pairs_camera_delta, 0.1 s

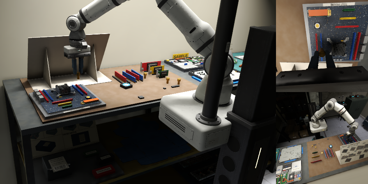R -282 -98 1304, -6 92 39, -80 19 -57, 18. Base. Camera 1430, 6 -92 -39

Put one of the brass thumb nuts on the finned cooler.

position x=-43 y=+20 z=-39 rotation rx=+0.4 ry=-6.0 rz=-2.5 grip=-5 | base forward=+0 left=+0 turn_left=+0.0
